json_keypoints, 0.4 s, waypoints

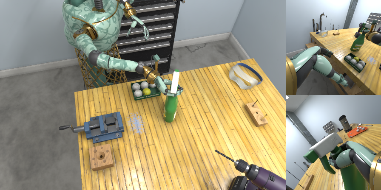R 673 -253 203, 88 45 -18, 46 -89 1, 0, tips 12 34 102, 16 44 103, 5 40 104. L 316 -32 169, 25 -75 -61, -91 -39 11, 81, tips 13 10 103, 18 -89 104, 3 -89 105. Camera 809 -797 936, -29 49 -82, 86 52 1
{"right": {"points": [567.8, -306.3, 223.7, 668.5, -243.7, 202.6, 677.6, -261.5, 202.8], "thumb": [12.0, 33.6, 102.5], "index": [16.4, 43.5, 102.5], "middle": [4.9, 39.8, 103.8]}, "left": {"points": [285.8, 58.0, 242.1, 270.0, -51.9, 174.2, 361.8, -12.2, 163.2], "thumb": [12.7, 10.3, 103.3], "index": [17.8, -89.0, 104.3], "middle": [3.4, -89.5, 105.3]}}

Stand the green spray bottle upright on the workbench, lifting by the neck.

{"right": {"points": [567.3, -307.8, 196.6, 668.1, -242.8, 184.2, 678.8, -263.7, 184.3], "thumb": [11.5, 28.0, 102.2], "index": [16.4, 49.4, 102.6], "middle": [4.9, 46.7, 103.7]}, "left": {"points": [286.9, 57.5, 241.9, 271.1, -52.3, 173.9, 362.8, -12.6, 162.8]}}
